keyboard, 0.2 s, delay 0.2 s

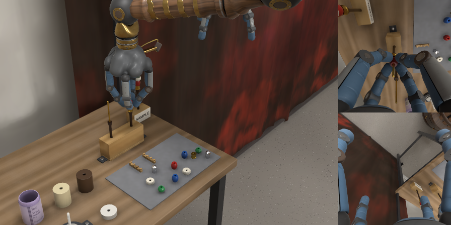R 186 575 1402, 0 100 0, -73 0 -68, 195, tips 0 -110 179, 109 0 179, 0 109 179, -109 0 179. L -112 703 1133, 0 100 0, 100 0 -7, 14, tips 0 16 179, 19 0 179, 0 -18 179, -15 0 179. Camera 852, 0 55 84, 100 0 0

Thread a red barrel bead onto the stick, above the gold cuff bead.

L> z6 thumb 0 2 0 index 2 0 0 middle 0 -2 0 ring -2 0 0
